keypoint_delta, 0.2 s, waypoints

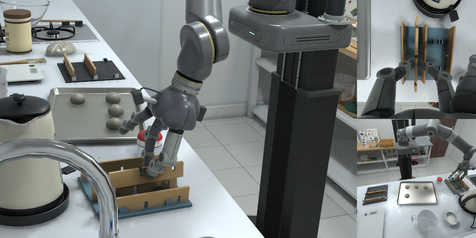R -33 557 1106, -35 94 -6, -36 -8 93, 1, tips 0 -14 176, 30 124 157, 0 11 176, -30 124 157. Camera 643, 2 38 93, 100 -4 0

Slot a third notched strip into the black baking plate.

R495465524498500506503500498t500507497i500501500m500491497r500501500
